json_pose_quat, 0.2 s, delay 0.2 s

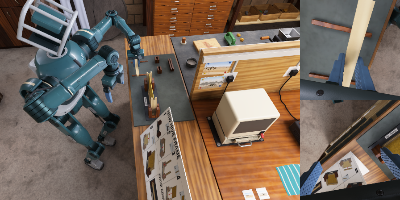R 388 -80 334, 0 0 -100, 0 100 0, 110. L 290 366 77, 0 1 -100, -88 -47 0, 19. Base. Camera 745 -588 1045, -21 57 -79, 94 35 0
{"right": {"position": [0.388, -0.080, 0.334], "rotation": [0.000, 0.000, 1.000, 0.000], "gripper": 0.110}, "left": {"position": [0.290, 0.366, 0.077], "rotation": [0.003, -0.857, 0.515, 0.001], "gripper": 0.019}, "base": [0.000, 0.000, 0.000]}

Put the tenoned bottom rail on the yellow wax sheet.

{"right": {"position": [0.389, -0.080, 0.334]}, "left": {"position": [0.333, 0.292, 0.123], "rotation": [0.001, -0.857, 0.516, 0.001], "gripper": 0.000}}
